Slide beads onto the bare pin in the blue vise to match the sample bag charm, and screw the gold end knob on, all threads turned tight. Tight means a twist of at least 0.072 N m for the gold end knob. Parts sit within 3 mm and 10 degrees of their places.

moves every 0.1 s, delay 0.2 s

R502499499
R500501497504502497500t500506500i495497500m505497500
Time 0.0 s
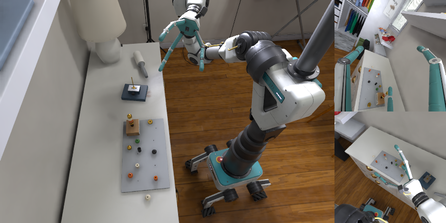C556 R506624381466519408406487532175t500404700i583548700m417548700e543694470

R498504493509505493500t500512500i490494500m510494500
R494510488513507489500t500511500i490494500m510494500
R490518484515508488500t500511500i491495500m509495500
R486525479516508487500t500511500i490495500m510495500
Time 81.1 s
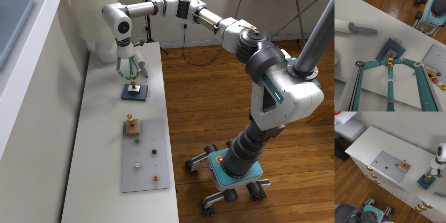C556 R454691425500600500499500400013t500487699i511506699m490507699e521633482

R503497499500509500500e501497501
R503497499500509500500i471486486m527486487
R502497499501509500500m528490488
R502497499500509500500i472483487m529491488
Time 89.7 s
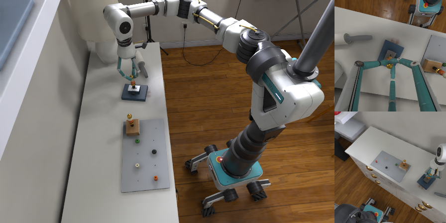C556 R455691425500600499478499402010t500488697i507496697m495513698e522633482

R500499499500516500500t501518493i471511490
R500498499500522500500
R500498499501523500500
R498498501501519501500t500518493i476491488m523477486
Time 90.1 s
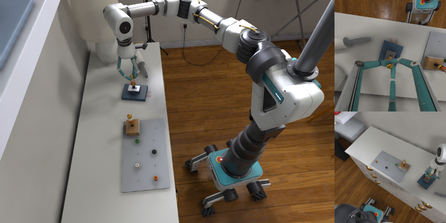C556 R455691425501600499467499406010t500488697i507495697m496513698e522633483

R498498502501514501500t500517494i478489489m523478487
R498498502500510501500
R498498501500508501500t500518493i477497490m508484493
R498498500500508500500t500519493i476497490
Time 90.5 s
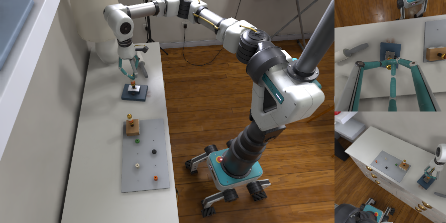C556 R456691425500600500447500415008t500491696i504492695m511505692e522634482

R498498501500507500500t500493503i501512505m484497508
R498498500500505501500i499511505m485497508
Ri497511504
R499500501t500508498i489506498m495490501
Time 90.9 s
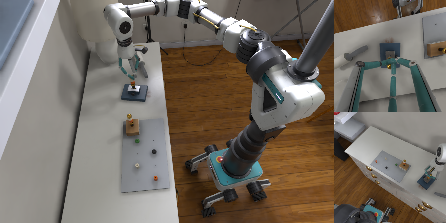C556 R456691425500600499440500420011t500488698i506491696m513505694e522634482

Rt500519494i480499492m506484494
Rt500525490i471494486m514479488
hold
Rt500502500i493507500m492492502
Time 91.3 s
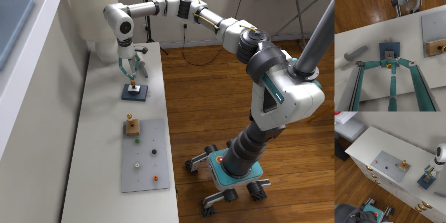C556 R455691425500600499438499421011t500488699i506492698m512506695e522634482

R501499499500500500500t500510497i482501495m502486497
Rt500519492i472495488m511481490
Rt500523491i469493486m515479488
Rt500522491
hold
R501499499500500500500
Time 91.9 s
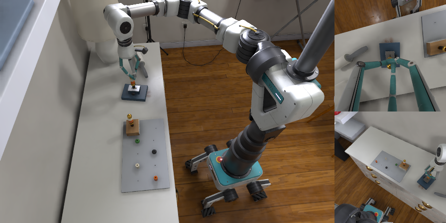C556 R456691425500600499438500422012t500490698i504489696m516502694e522634483

hold
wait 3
R500498498t500515494i476494489m508489492
R499498497t500504498i492502496m492499499
R499498497500499501500t500490502i511513502m472510505
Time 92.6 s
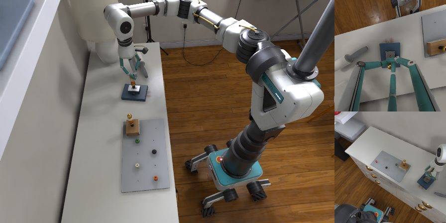C556 R456691425500600499437500422014t500492697i506488696m518501694e522634483

Rt500485502i518518503m466514506
R500498499m467513507
Ri504513502m469509507
Rt500499500m482498502
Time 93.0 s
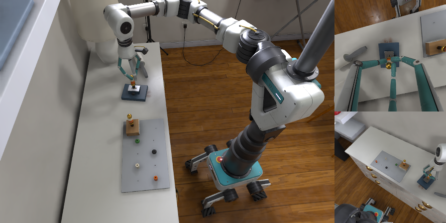C556 R455690424499600499438499422023t500479699i520502699m498513696e522634482

R501499500500499500500m498496500
Rt500501500m505496499
hold
R502498499i499500500
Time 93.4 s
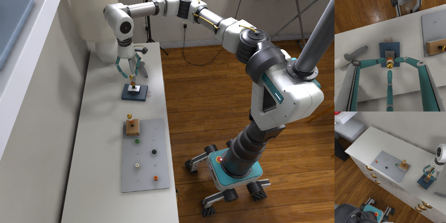C556 R455691425500600499438499421037t500477699i520511700m476513700e522634483

R502498499m501499500
hold
R500498499501500500500
R499498499501499500500
R499499499501496500500
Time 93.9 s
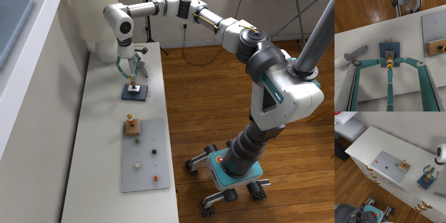C556 R455691425500600499438499421033t500477699i519511700m480511699e522634483

R499499500500491500500
R499499500500484500500
R499498500500471500500
R500498499500455500500
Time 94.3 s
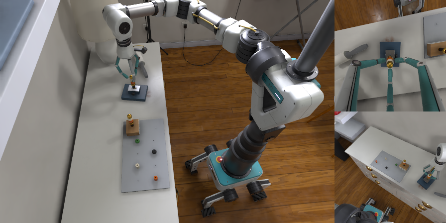C556 R454691425500600500444500417032t500477699i519511700m480511699e521634482

R501498499500441500500
R501499499500434500500
R501499499500432500500
R501499499500432500500e501498501
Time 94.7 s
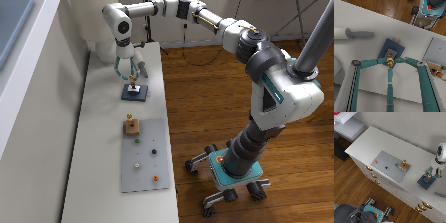C556 R454690425500600500496500400032t500477699i519511700m480511699e521634482

R501498499500431500500
R501498499500431500500
R501498499500444500500
R502499500500466500500
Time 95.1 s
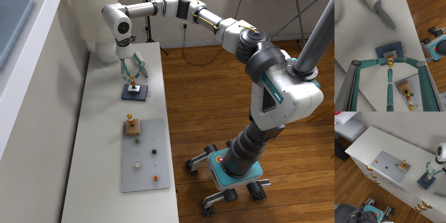C556 R454691425500600500572500430032t500477699i519511700m480511699e521633482

hold
hold
R501498499
hold
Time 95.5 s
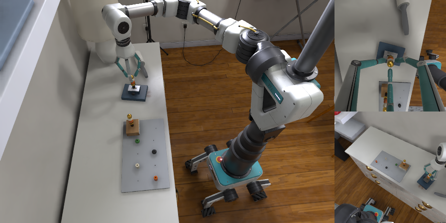C556 R454691425501600500593499464032t500477699i519511700m480511699e521634482

Rt500504500i495497499m504498500
hold
Rt500504500i495497500m504498500
Rt500504500i496498500m504498500
Rt500504500i496498500m504498500
Rt500504500i500499500m504498500
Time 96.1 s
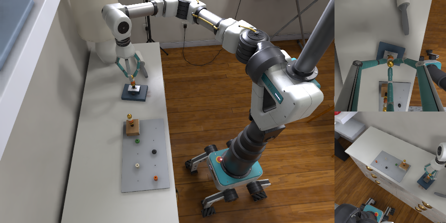C556 R454691425500600500593500464023t500482699i515509699m484509699e521634482

R501499500t500504500m504498500
Rt500499500i499499499m501500499
Rt500507498i488493496m510494496
Rt500513495i480489492m518489492
Rt500515494i479488491m521488491
Rm521488491
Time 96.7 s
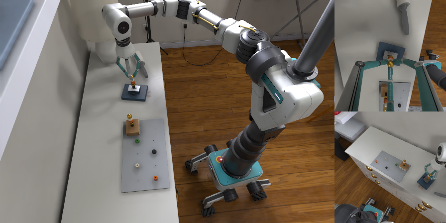C556 R454691425500600500593499464015t500487699i512508699m488507699e521634482

Ri480487491
R502498499
Rm521489491
hold
R501498499500501501500
R501498499500504501500
R501498500500508500500
R501498500500513500500t500514495i479487491m521488491
R501498499500517500500t500515495i478487490m522487490
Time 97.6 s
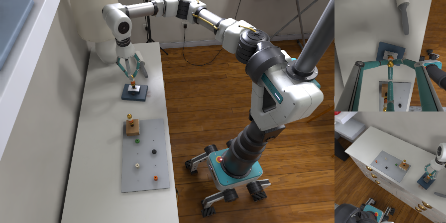C556 R454691425500600500593500462014t500488698i512507699m489507699e521634482

R502498499500520500500i477487490
R502498500500521500500i476487490m522487490
R502498500500522500500t500516494i474488489
R502498500500523500500t500518493i472488488m522485489
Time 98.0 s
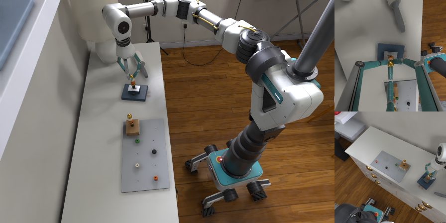C556 R454691425500600499584500446013t500488698i513506699m490507699e521634482

R502498500500523500500t500520492i468488486m524482487
R502498500500520500500i466489485m523481487
R502498499500498500500i466491485m522480487
R502498499m521478487
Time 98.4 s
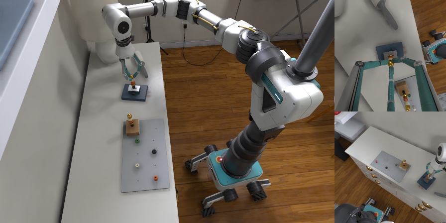C556 R453691425500600499567499425013t500488698i515503699m492509698e521634482

Ri465492485
hold
Ri465493485m521478487
Rt500516494i473490489m518484490
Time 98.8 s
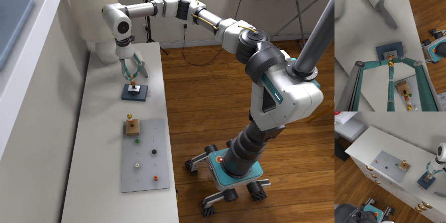C556 R453691425500600499568499426013t500488698i515504699m492508698e521634482

Rt500506498i489498497m507493497
Rt500499500i501500500m500501500
Rt500499500i501501500m499501500
Rt500499500i501501500m498500500
Rt500499500i501502500m498500500
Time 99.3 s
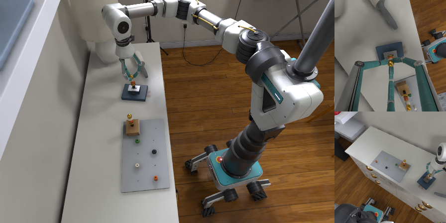C556 R453691425500600499568499427015t500487698i516504699m492509699e521634482

Rt500495500i503503500m495502500
Rt500490500i505505500m491503500
Rt500492501i504505500m492502500
Ri502504500m495501500
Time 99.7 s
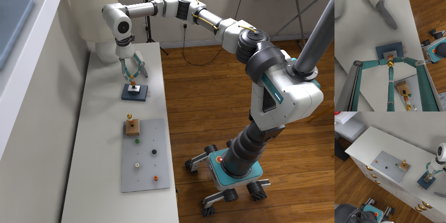C556 R454691425500600499568499427024t500482698i519507699m487511699e521634482

Ri500502500
Rm499500500
hold
R501496499
R501493499
R501489499
